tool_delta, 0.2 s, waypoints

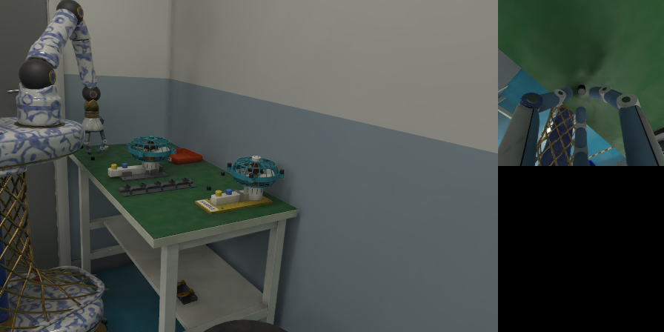R -660 463 1695, 0 100 0, 82 0 -57, 31, tips 0 -23 146, 20 12 147, -21 12 146. Base. Camera 509, 2 27 96, 100 -9 0

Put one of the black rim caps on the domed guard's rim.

R501501517500500500489t500505498i493496497m507496497 B500500500
